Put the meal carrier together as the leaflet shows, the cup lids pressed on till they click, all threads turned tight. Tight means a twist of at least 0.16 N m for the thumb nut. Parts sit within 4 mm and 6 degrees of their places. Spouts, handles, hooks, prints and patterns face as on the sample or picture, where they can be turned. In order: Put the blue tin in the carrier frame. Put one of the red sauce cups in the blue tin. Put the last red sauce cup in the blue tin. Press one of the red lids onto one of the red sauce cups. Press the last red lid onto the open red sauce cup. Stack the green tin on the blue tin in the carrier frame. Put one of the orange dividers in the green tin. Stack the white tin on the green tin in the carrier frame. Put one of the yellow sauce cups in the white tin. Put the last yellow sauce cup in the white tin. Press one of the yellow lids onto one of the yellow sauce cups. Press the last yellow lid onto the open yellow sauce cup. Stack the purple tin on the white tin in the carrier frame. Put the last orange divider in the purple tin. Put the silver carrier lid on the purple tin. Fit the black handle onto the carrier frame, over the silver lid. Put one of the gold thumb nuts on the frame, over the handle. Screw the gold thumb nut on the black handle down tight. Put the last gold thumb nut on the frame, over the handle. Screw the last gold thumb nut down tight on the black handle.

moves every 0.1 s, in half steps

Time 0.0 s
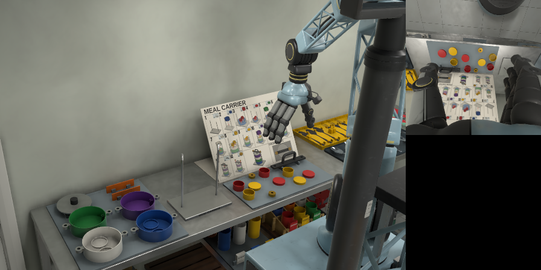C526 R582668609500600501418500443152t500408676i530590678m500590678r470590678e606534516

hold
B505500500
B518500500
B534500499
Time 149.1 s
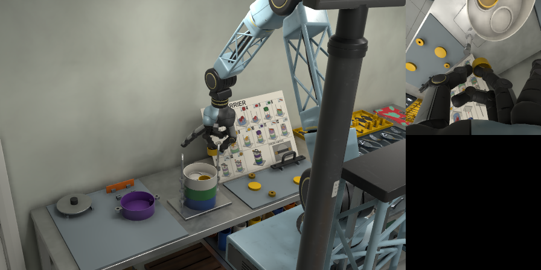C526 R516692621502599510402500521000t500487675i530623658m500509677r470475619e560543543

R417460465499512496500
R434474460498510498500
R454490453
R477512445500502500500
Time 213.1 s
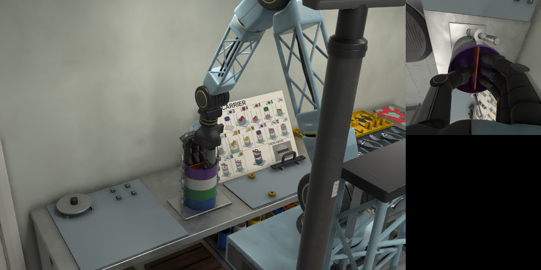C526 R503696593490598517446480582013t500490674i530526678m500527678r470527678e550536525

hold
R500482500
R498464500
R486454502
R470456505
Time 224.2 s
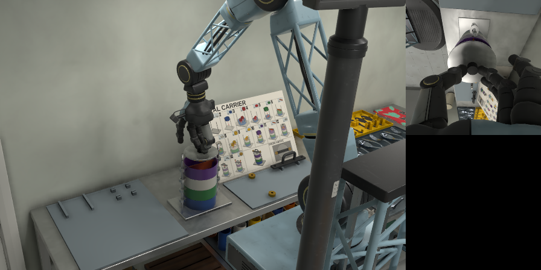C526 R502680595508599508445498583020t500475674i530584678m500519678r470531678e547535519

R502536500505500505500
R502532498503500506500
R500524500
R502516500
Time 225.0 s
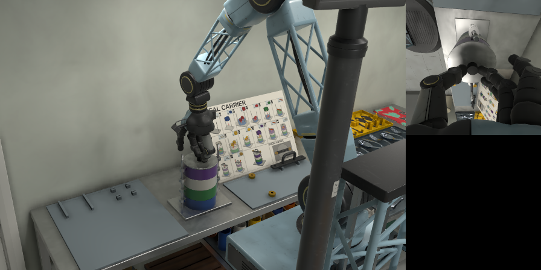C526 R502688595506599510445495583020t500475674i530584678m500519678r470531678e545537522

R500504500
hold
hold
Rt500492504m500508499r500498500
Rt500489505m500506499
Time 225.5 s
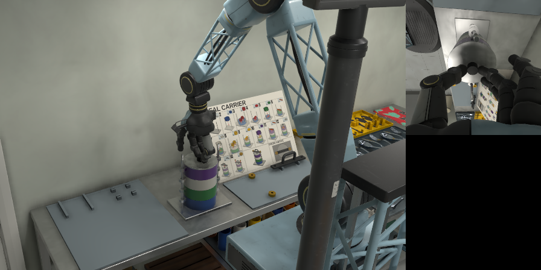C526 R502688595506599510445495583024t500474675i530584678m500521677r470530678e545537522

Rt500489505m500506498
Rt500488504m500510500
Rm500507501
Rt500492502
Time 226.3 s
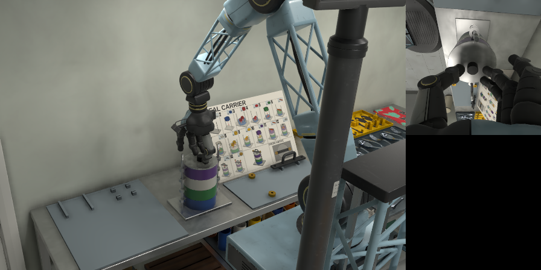C526 R502688595506599509445496583038t500470675i530584678m500531678r470529678e545537523

Rt500511497
Rt500510499
Rt500506502
Rt500501504m500499500
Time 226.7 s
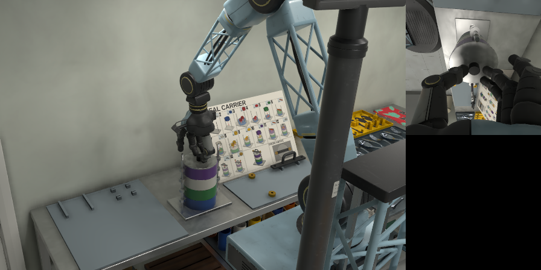C526 R502688595506599509445495583029t500478674i530584678m500531678r470529678e545537522

R500498502t500493505
R500488502t500487505
R500480502t500481504
R500482500t500486501
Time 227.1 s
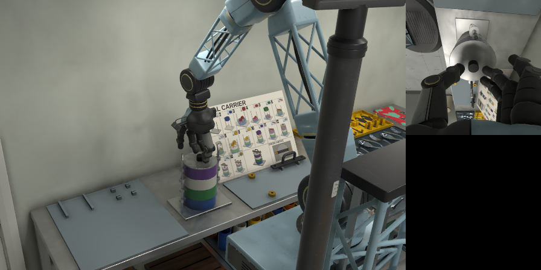C526 R502685595505599510445495583042t500465679i530584678m500530678r470529678e546536521

Rt500499498m500501500
Rt500507497m500502500
R500500500t500512497i500495500m500498500
Rt500510498i500485503
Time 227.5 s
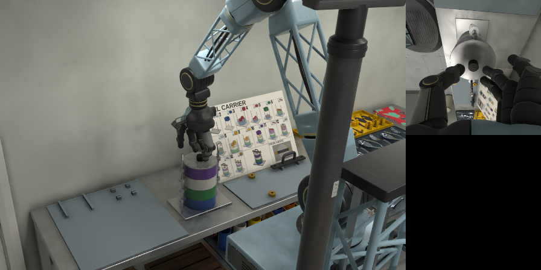C526 R502684595506599510445495583037t500470677i530581678m500530678r470529678e546536521

Ri500480504
Ri500480503
Ri500480502
Ri500480501
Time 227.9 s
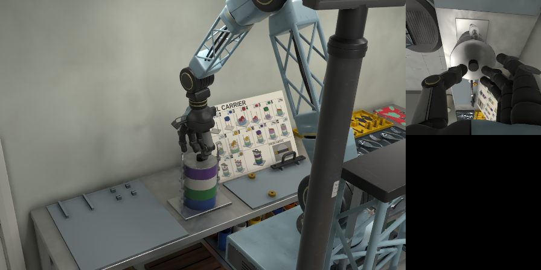C526 R502684595506599510445495583031t500475676i530556682m500529678r470529678e546536521

Ri500480500
Ri500481498
Ri500486498
Ri500490497
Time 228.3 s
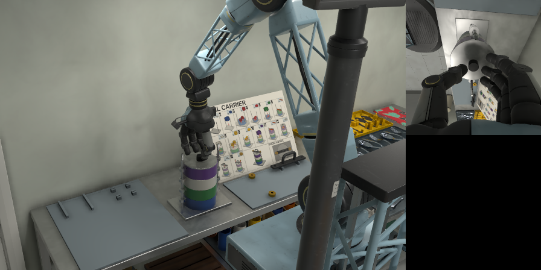C526 R502684595506599510445495583031t500475676i530534681m500529678r470529678e546536521

Ri500493497
hold
hold
R516498511
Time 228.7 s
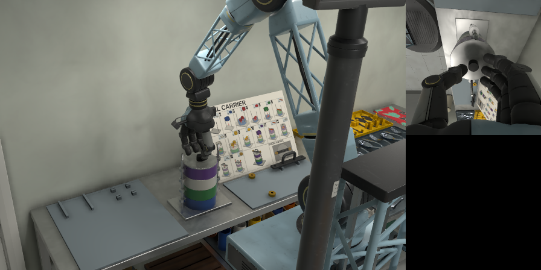C526 R502684595506599510445495583031t500475676i530529678m500529678r470529678e546536521

R532494523
R553490536
R564490544
R571492549
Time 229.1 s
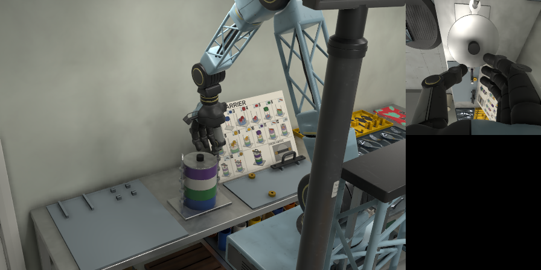C526 R513683603506599510445495583031t500475676i530529678m500529678r470529678e550535523

R573496550
R574502554498500500500
R577510558
R582522565496500503500
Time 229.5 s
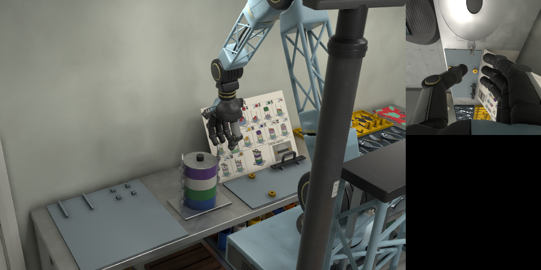C526 R528684614505600508445496583031t500475676i530529678m500529678r470529678e555536528

R584532567494500503500
R587540569494502503500
R585544571494502503500
R583544569496500503500
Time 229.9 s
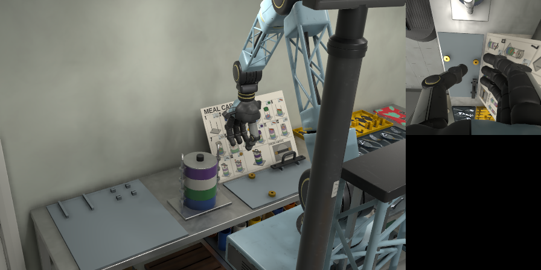C526 R545692628503600504446498584031t500475676i530529678m500529678r470529678e561542542

R585544571497500505500
R585542569495500505500
R587540570
R587536570496500503500
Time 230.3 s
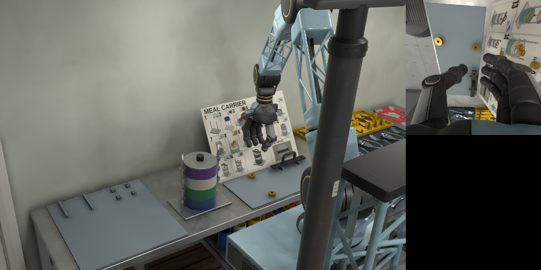C526 R562700642501600500445500584030t500475676i530529678m500529678r470529678e570551556

R591530568
R595524567
R594520565
R589516560
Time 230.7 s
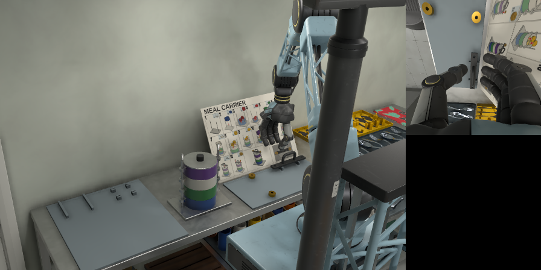C526 R581705655500600499445501584030t500475676i530529678m500529678r470529678e579560567

R583514557
R568512545
R548512532
R527518518
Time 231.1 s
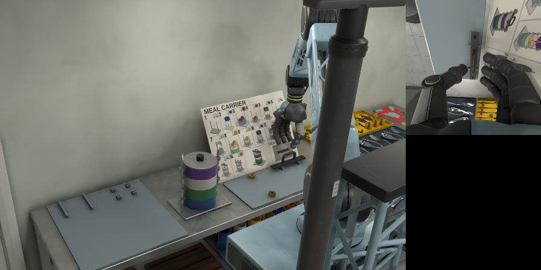C526 R593708664500600499445500584030t500475676i530529678m500529678r470529678e586567573

R514520510
R507518503
hold
hold
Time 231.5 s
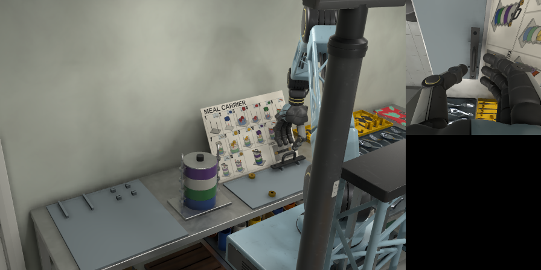C526 R594710664500600500445500584030t500475676i530529678m500529678r470529678e587569575

hold
hold
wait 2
R498510502
R498522502
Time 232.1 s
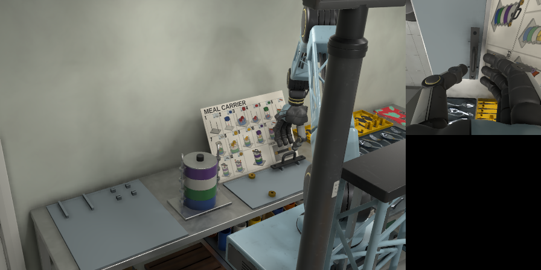C526 R594711665500600500445500584030t500475676i530529678m500529678r470529678e587569575

R497534505
R497538505
R498536502
R500528500
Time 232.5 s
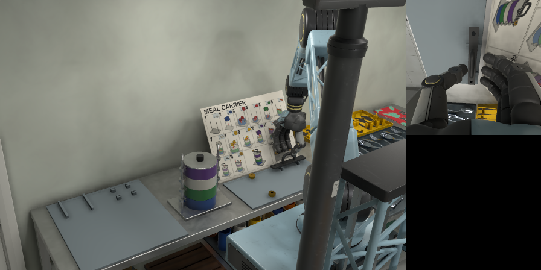C526 R594719665500600500445500584030t500475676i530529678m500529678r470529678e587573578

hold
R500504500
R500500500
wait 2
Rt500508500i500491501m500491501r500491501
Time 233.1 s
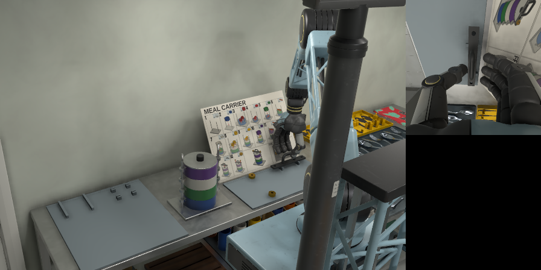C526 R594720665500600500445500584030t500475676i530529678m500529678r470529678e587574579

hold
Rt500507500i500490501m500490500r500490501
Ri500489499m500490499r500490499
hold
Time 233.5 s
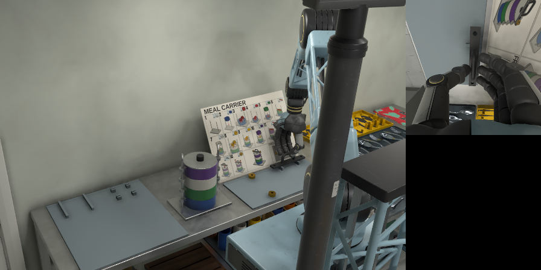C526 R594720665500600500445500584012t500482676i530518679m500517679r470517679e587574579

hold
Rm500494499
Rt500502500i500498500m500493499r500497500
Rt500503499i500497499m500492497r500496499
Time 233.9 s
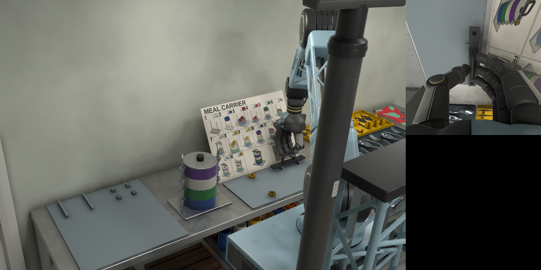C526 R594720665500600500445500584008t500482677i530513678m500513679r470513678e587574579

Rt500505499i500498500m500491497r500498500
Rt500506498i500499500m500492496
Rt500508497m500492496
hold
R500490500
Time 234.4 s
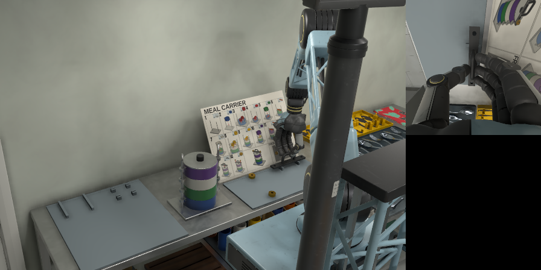C526 R594720665500600500445500584007t500482676i530512678m500513678r470513679e587574579

R498474498
R489454494
R473438482
R452430470
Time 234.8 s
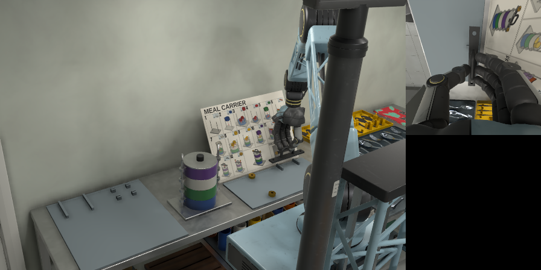C526 R590710663500600500445500584007t500482676i530512678m500513678r470513679e586569575

R436432456
R425434450
R422436446
R420436447
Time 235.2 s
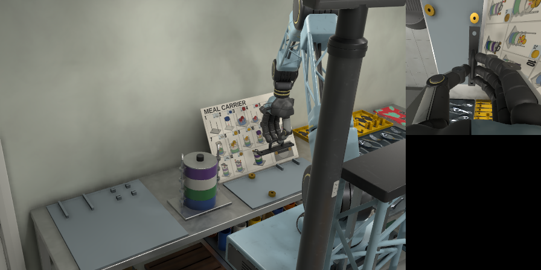C526 R576697653500600501445500584007t500482676i530512678m500513678r470513679e579557564

R420438447
R418440447
R418444445
R416446445
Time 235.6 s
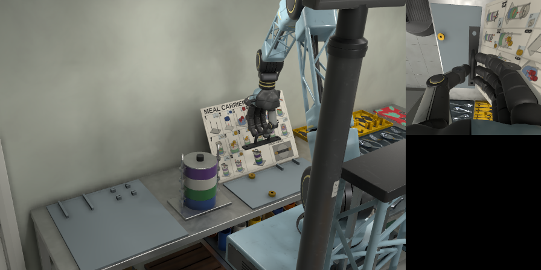C526 R559685642500600501445500584007t500482676i530512678m500513678r470513679e572547552

R416448445
R414450446
R416450445
R416450445
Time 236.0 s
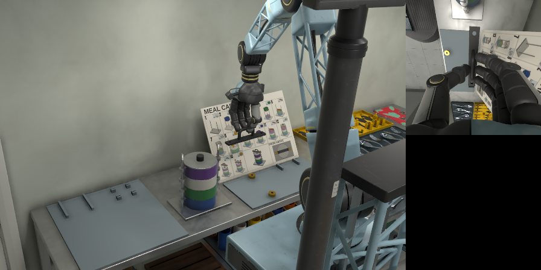C526 R542675631500600500446500584007t500482676i530512678m500513678r470513679e566540541

R416448445
R413450444
R414448446
R415456441
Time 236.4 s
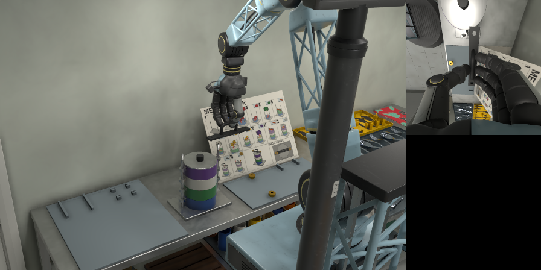C526 R525665620500600500445500584007t500482676i530512678m500513678r470513679e562535530

R420466432
R426482425
R439496425
R453504437
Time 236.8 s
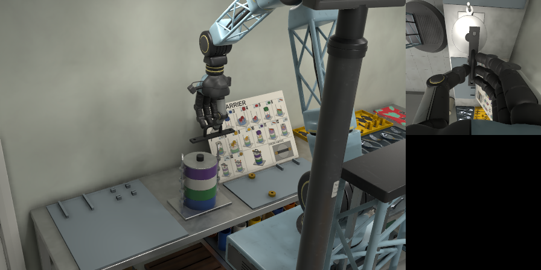C526 R511662605500600500446500584007t500482676i530512678m500513678r470513679e560532521

R468508453
R481504471
R492502487
hold
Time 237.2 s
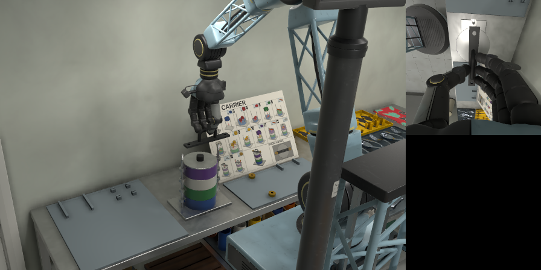C526 R507663600500600500446500584007t500482676i530512678m500513678r470513679e559531518

R500500500
hold
hold
hold
hold
